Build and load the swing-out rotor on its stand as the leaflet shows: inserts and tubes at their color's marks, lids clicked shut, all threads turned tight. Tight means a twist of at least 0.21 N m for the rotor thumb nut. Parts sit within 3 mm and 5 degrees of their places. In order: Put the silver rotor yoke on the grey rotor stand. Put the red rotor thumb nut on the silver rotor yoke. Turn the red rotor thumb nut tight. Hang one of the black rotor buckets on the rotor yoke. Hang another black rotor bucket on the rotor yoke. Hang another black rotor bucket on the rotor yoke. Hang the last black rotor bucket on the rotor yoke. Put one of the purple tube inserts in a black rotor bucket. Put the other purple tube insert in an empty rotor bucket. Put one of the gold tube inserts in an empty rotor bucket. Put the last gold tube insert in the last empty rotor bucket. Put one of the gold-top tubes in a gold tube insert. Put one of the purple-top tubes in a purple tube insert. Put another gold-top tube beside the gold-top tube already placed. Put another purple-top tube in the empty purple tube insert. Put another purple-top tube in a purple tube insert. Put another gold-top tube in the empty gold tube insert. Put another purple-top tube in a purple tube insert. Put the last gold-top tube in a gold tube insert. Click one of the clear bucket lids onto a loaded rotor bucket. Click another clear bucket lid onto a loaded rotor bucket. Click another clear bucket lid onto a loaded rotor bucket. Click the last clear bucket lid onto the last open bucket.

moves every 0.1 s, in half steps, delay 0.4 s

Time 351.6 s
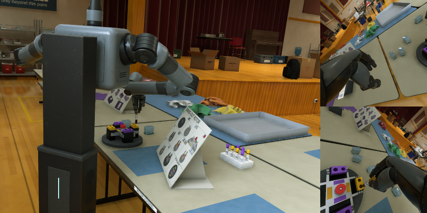C513 R475608683500600500526500597007t516536623i525560625m506559625r487542557e538552599 L398582734499600500425500434039t517481624i526426625m506425624r487460566e331539644

hold
R500500500
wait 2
R501504497506502499500
R500508496510502497500
R500512496
R499516498
R500530500
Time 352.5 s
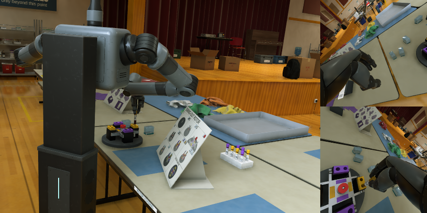C513 R474608683500600501526499597007t516536623i525560625m506559625r487542557e537553599 L398582734499600500425500434039t517481624i526426625m506425624r487460566e331539644

R500542500
R502546499
R500542500e493510497
R499530498
R500516500
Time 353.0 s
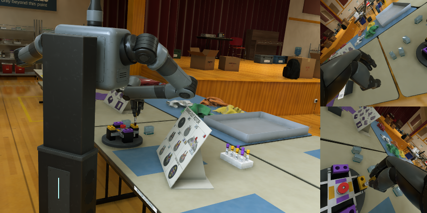C513 R474613682502600504527495596007t516536623i525560625m506559625r487542557e536555598 L398582734499600500425500434039t517481624i526426625m506425624r487460566e331539644

R502508499
hold
hold
hold
Rt501506498i500496498m500496498
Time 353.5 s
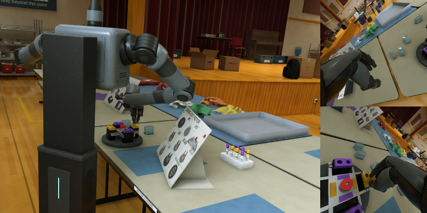C513 R474622683502600504527495596007t516536623i525560625m506559625r487542557e534558597 L398582734499600500425500434039t517481624i526426625m506425624r487460566e331539644

Rt500501500i500499500m500499500
Rt500499500i500501500m500501500
Rt500499500i500502500m500502500
Rt500498500i500503500m500503500
Rt500498500i500503500m500503500
Rt500496500i500504500m500504500r500499503
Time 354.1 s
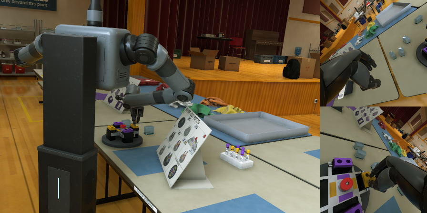C513 R474623682502600504527495596008t516535624i525560625m506559625r487542557e534558597 L398582734499600500425500434039t517481624i526426625m506425624r487460566e331539644

Ri500502500r500498506
Rt501497500m500501500r500498506
Rr500499506
Rr500500504
hold
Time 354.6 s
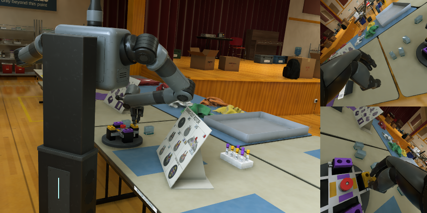C513 R474622682502600504527495596015t516532624i525564625m506563625r487542558e534558597 L398582734499600500425500434039t517481624i526426625m506425624r487460566e331539644

R500498500
hold
R500490500
R500478500
R507468500
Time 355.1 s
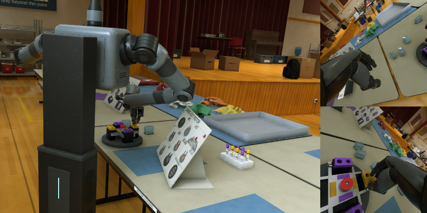C513 R474622682502600504527495596019t517529624i525565625m506564625r487540566e534558597 L398582734499600500425500434039t517481624i526426625m506425624r487460566e331539644

R522464501500498500500
R550466502e537468485
R586468504500496500500e553456468
R613470502500496500500e563446453
R625474495498494501500e562440444
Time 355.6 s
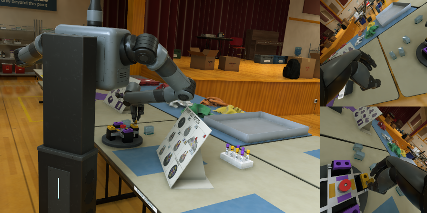C513 R475618683502600505527495596019t517529624i525565625m506564625r487540566e536556597 L398582734499600500425500434039t517481624i526426625m506425624r487460566e331539644

R635474491498492501500e558436437
R633480485498492501500e548436436
R633482481498492501500e539434437
R632486475498492501500e531434442
R633490469500492500500
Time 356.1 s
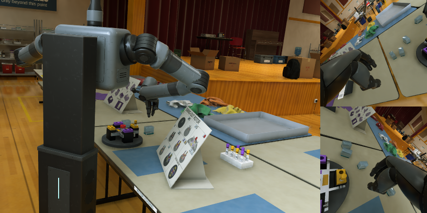C513 R499610683502600504523495597019t517529624i525565625m506564625r487540566e550544587 L398582734499600500425500434039t517481624i526426625m506425624r487460566e331539644

R633494465500492500500
R630496459498492501500
R628500453497492499500
R623506449497490499500
R619510445498492501500
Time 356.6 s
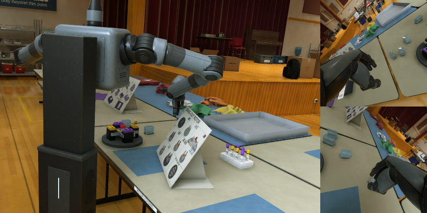C513 R539605676501600503514496599019t517529624i525565625m506564625r487540566e560524567 L398582734499600500425500434039t517481624i526426625m506425624r487460566e331539644

R610514443498494501500
R599520443497494499500
R589522442497494499500e501504490
R582530439497494499500e499526479
R579542429498494501500
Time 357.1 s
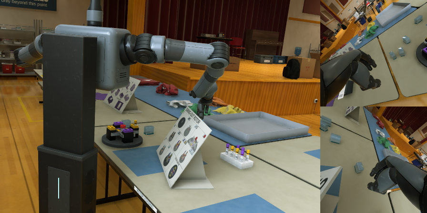C513 R573606662500600502506498600019t517529624i525565625m506564625r487540566e561511561 L398582734499600500425500434039t517481624i526426625m506425624r487460566e331539644

R566544435500494500500
R550542444
R531532463
R516522476497498499500
R505510490
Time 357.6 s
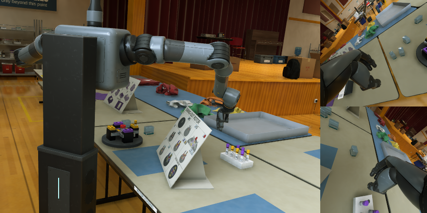C513 R597615645500600501501499600019t517529624i525565625m506564625r487540566e561517557 L398582734499600500425500434039t517481624i526426625m506425624r487460566e331539644

hold
R502500499500500500500
hold
hold
R500514500
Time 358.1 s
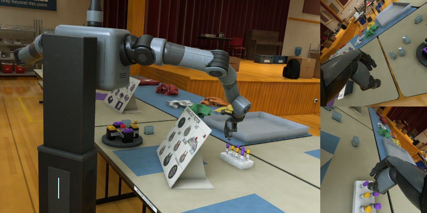C513 R603621638500600501499499600019t517529624i525565625m506564625r487540566e561522557 L398582734499600500425500434039t517481624i526426625m506425624r487460566e331539644

R500530500
R497542499
R500546500
R500536500
R499524498
